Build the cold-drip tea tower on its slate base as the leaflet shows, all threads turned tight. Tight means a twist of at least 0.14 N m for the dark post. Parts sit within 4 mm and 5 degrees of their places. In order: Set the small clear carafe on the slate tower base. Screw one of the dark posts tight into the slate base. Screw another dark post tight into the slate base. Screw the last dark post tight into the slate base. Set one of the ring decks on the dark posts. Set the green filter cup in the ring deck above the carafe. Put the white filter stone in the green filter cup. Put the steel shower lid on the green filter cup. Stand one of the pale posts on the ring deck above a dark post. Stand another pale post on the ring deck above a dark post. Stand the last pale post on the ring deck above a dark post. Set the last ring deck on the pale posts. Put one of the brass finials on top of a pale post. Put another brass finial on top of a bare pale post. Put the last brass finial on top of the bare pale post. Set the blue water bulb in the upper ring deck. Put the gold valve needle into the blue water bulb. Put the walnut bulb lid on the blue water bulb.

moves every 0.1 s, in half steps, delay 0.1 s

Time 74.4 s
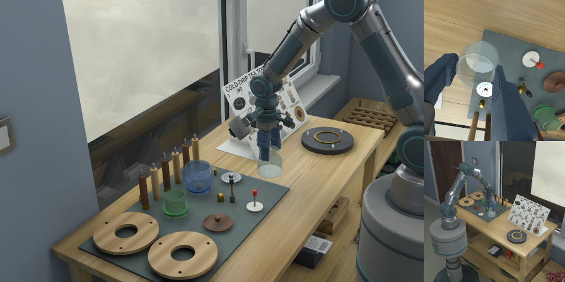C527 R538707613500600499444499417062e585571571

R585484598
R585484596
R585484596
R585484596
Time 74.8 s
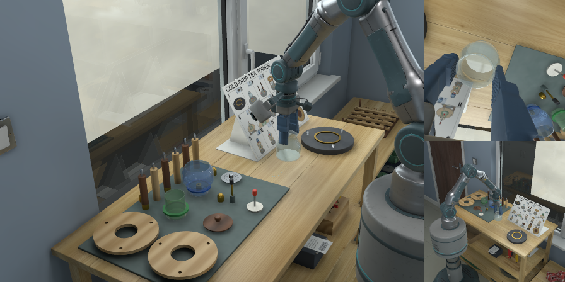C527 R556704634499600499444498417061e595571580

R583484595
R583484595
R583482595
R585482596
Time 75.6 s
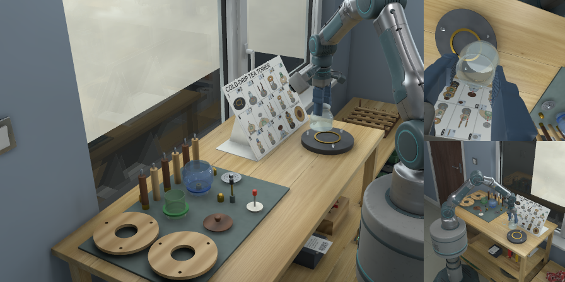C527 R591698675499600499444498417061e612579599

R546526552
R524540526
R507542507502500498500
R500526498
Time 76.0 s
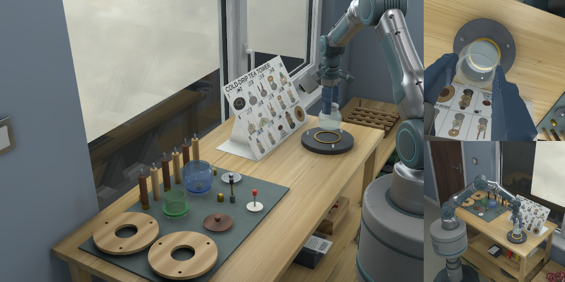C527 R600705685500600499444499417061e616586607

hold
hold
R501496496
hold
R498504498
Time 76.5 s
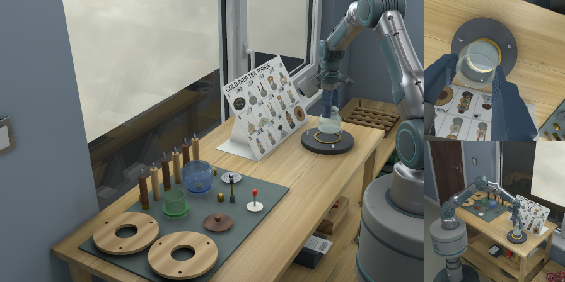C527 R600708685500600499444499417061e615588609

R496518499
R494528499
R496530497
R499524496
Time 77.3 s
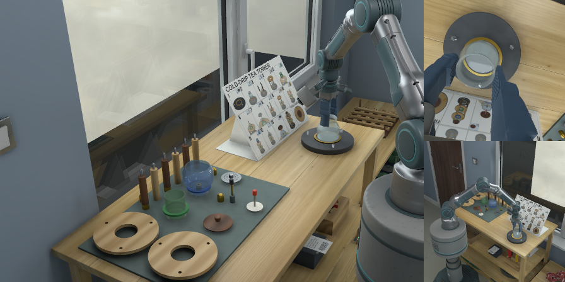C527 R599717685500600499444499417062e614592612

R500498498502500500514
hold
hold
hold
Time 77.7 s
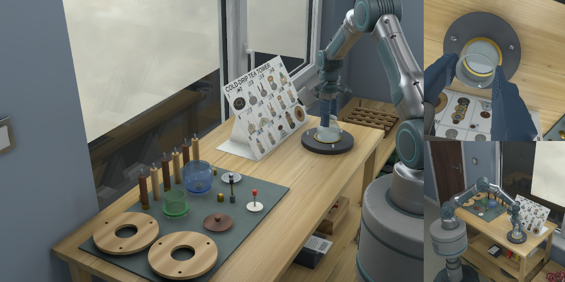C527 R599717685500600500444500417075e614592612

hold
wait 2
R499496496
R497496493
R497496493
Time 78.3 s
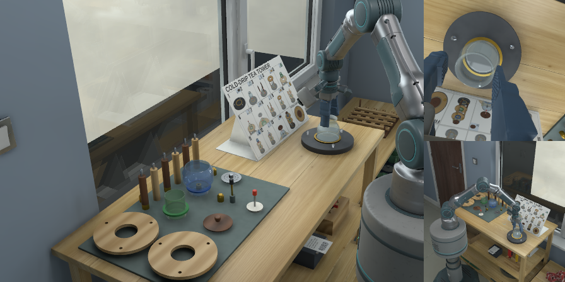C527 R599717685500600500444500417076e614592612

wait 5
R501496496
hold
hold
hold
R499472496
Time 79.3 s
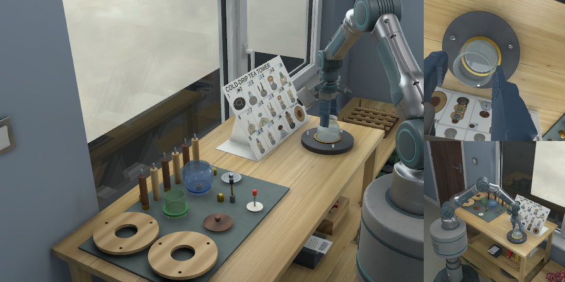C527 R598716684500600500444500417076e614591611

R493450493500500500466
R470438485500494500500
R442446474500486500500
R411458463502476502500
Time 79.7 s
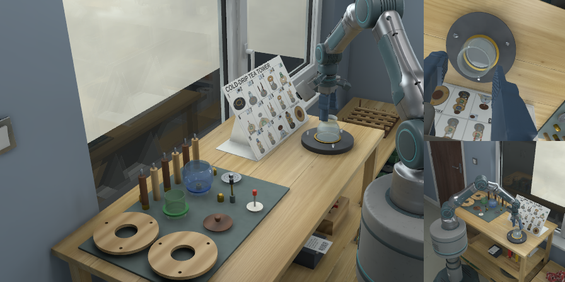C527 R596708683500600500445500417076e613587608

R392472455502470502500
R384476452501468504500
R383478450501468504500
R385478450501468504500
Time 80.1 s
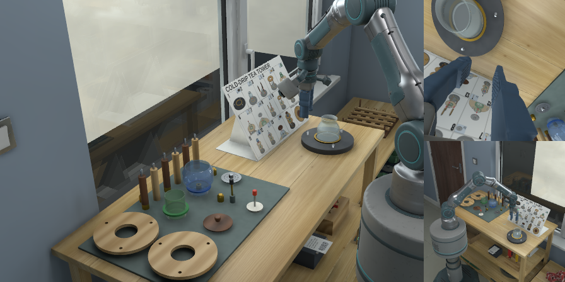C527 R571701674498600501466500406042e601582599

R384478452501468504500
R382478452499470506500
R382478452499470506500
R385478450499468506500
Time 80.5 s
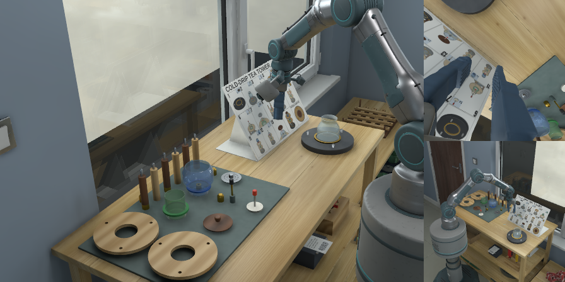C527 R549698665495600501485500401042e594582595

R385476450499468506500
R383476450499468504500
R383478450501468504500
R385478450499468506500
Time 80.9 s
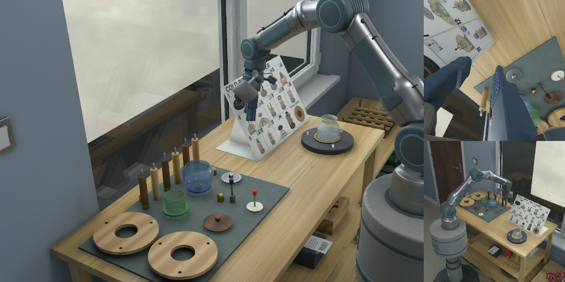C527 R524693655493600499509500400042e583584590

R385476450499468506500
R385478450499468506500
R385478450499468506500
R386478452497470504500
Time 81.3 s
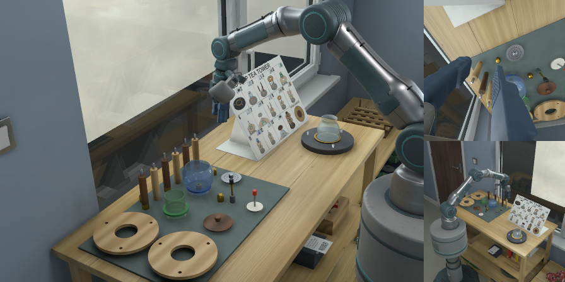C527 R498689645490599497533500406042e571591587

R392482453497472504500
R413504461499478504500
R440524472499484504500
R470540487
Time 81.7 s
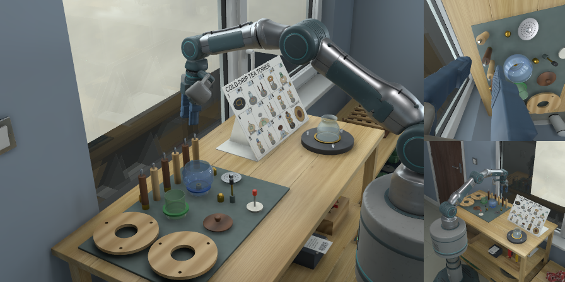C527 R474688635490599493553500415042e557606585

R490542496
R502528498
hold
hold
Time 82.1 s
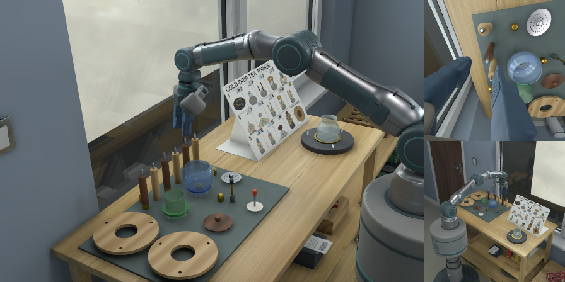C527 R471695634489599492554500416042e555609585

hold
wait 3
R504498501
hold
hold
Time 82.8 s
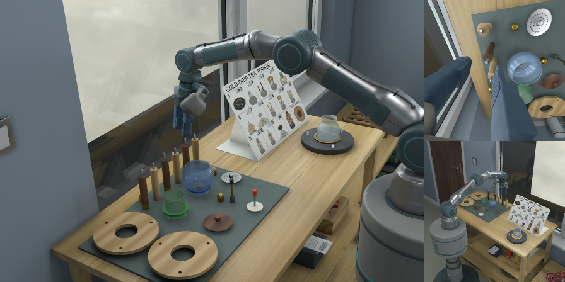C527 R472695634489599493554500416042e556609586

hold
R500512500
R498530500
R500546500
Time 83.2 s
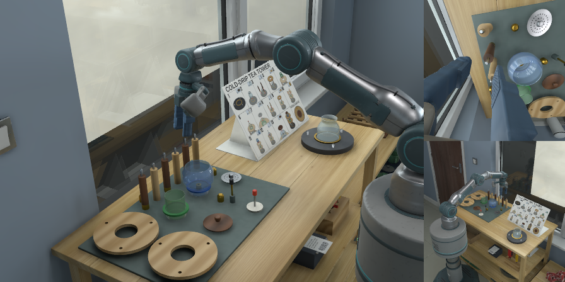C527 R471697634489599493554500416042e555611586

R502552500
R502554500
R502554498
R500542500
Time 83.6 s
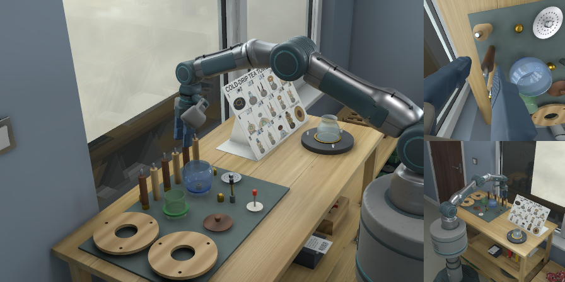C527 R471707635489599492554500416042e554615587

R500528500
R500512502
R502504500
hold
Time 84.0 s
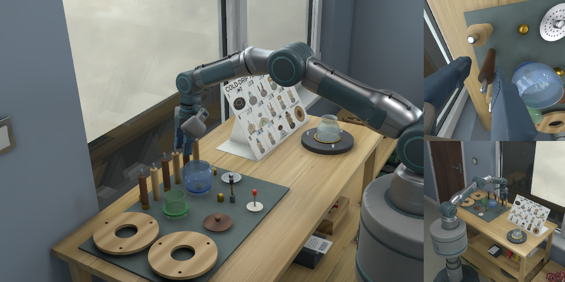C527 R471715635489599492554500416042e552619588

R502498498500500500460
R502496498500500500460
R502496498500500500460
hold
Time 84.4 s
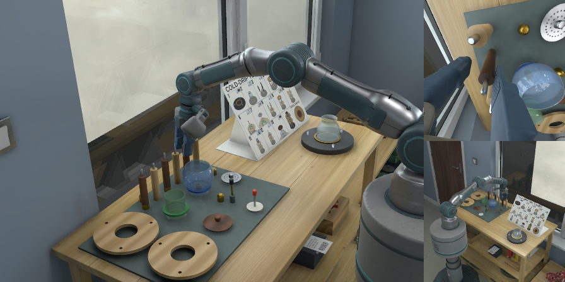C527 R471715635489599492554500416034e552619588

R502498498500500500477
hold
hold
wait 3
R502472498
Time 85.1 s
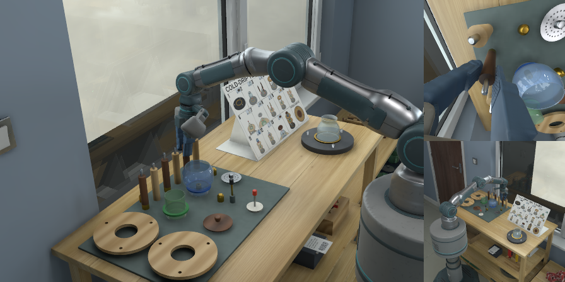C527 R471715635489599492554500416023e552619588

R502444498
R502406498
R506384499
R512372502
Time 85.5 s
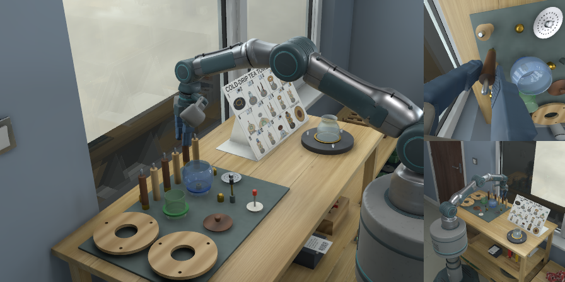C527 R471698635489599493554500416023e555612586

R525376506500498500500
R554394519500494500500
R582416532500492500500
R604450542500488500500
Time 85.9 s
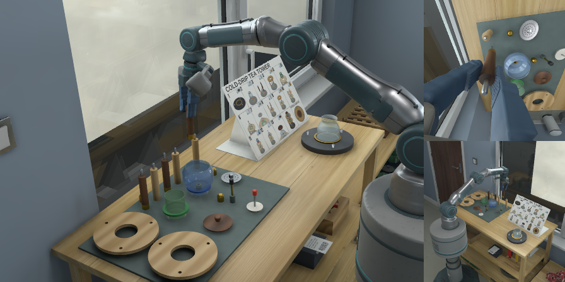C527 R478678638489599492556500417023e560603586

R616478548500484500500
R620498549500482498500
R620504549500482498500
R620506549500482498500
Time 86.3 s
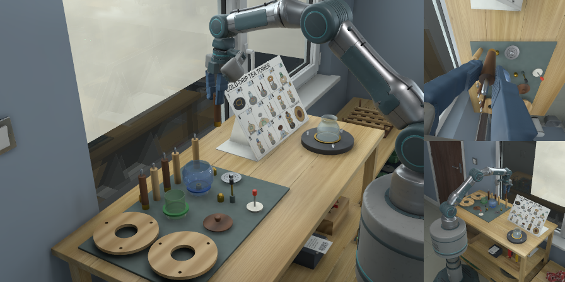C527 R502674649489599491566500425023e574589588

R620504549500482498500
R620502549500482498500
R620502547500484498500
R620504547502484498500
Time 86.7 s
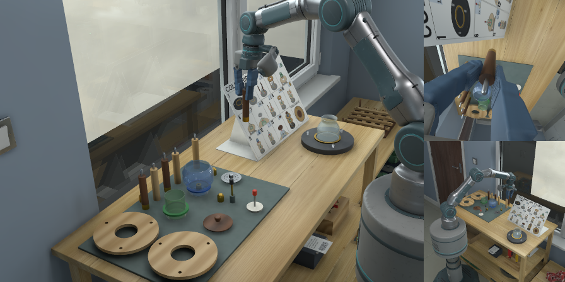C527 R531675661490599489576500435023e590582593

R618504548502482498500
R618504548500482498500
R618504548500482498500
R618504546500482498500
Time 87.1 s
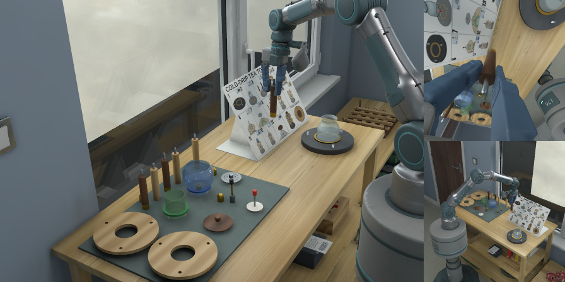C527 R556677672492599488584501446023e600581598

R618504546502482498500
R618504546502484498500
R618504546500484498500
R620504549500482498500
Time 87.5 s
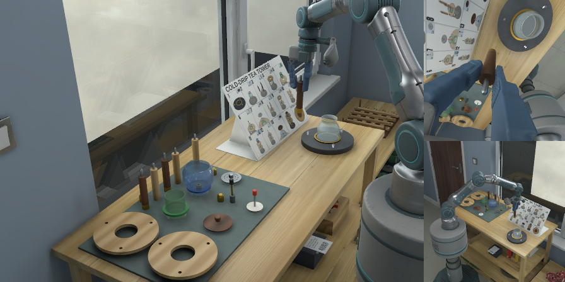C527 R579678681493599487590501456023e608582602

R620504549502482498500
R618504546502482498500
R616506546500484498500
R604526542500486498500
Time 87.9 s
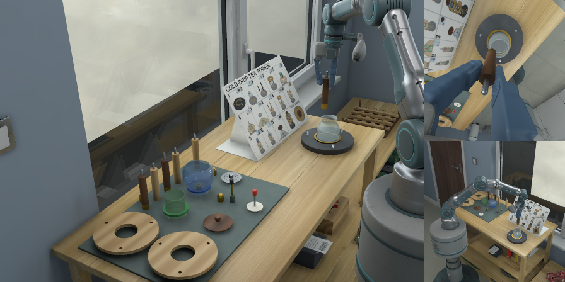C527 R607680693495599486595500470023e621589611

R587546535502488498500
R559566522502492498500
R533574512
R511568504
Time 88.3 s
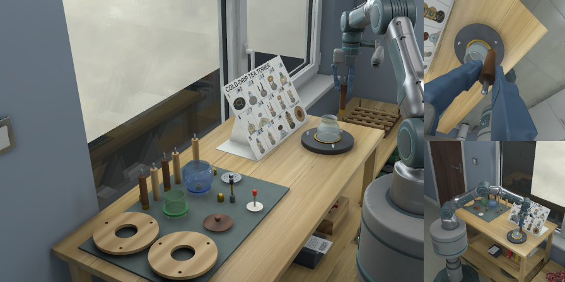C527 R621691699496599486597500476023e627595616

R504552499
R501526496
R501506496
hold
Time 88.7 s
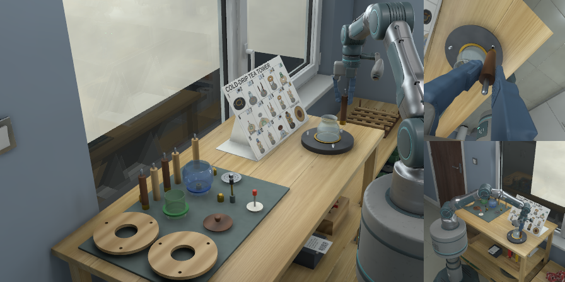C527 R621701699497599487597500476023e627600619

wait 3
R499496496
hold
R499496496
hold
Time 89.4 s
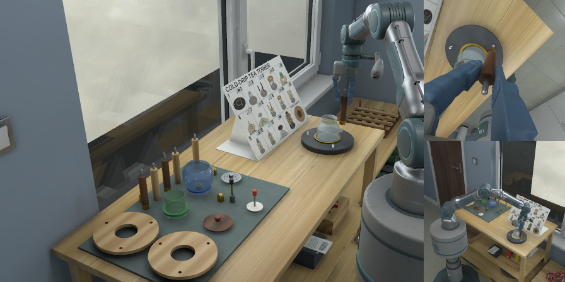C527 R621701699497599487597500476023e627600619

hold
R502506502
R503518509
R503524509
R502520502
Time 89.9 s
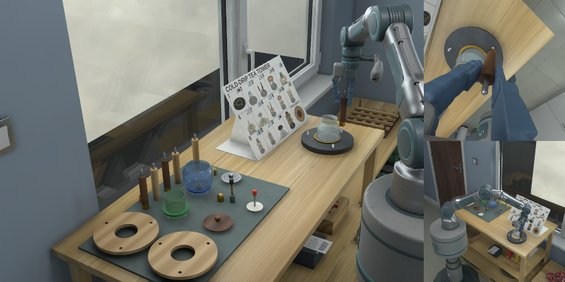C527 R621704700497599486597500476023e627602621

R502514498
R501512496
R501514496
R500512498
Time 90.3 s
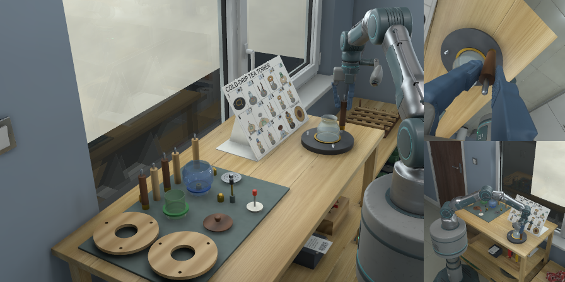C527 R622708701497599487597500476023e627605622

R500506498
hold
hold
hold
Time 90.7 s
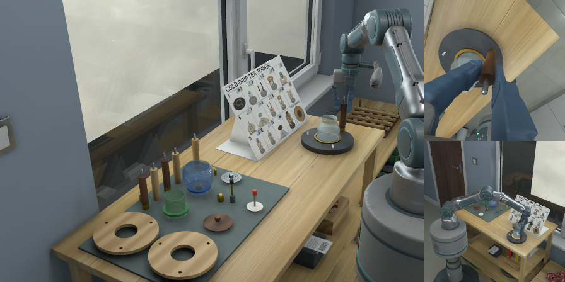C527 R622710701497599487597500476023e627605623

hold
R501496496500500500510
R503496496502498500508
R504496501515492496500
R504496503527486494490
R502496502523490496490
R500496500509506497490
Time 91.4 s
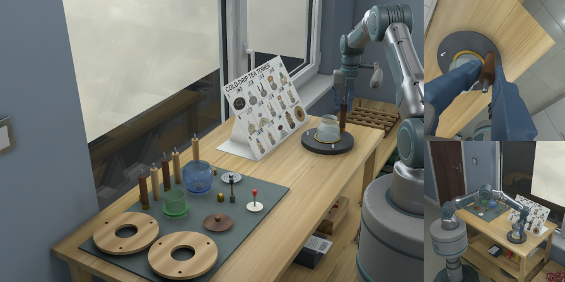C527 R622710701499600496598500481023e627600619

R497496495502548500500
R495496491502592500500
R493496491502616500500
R491496490500620502500
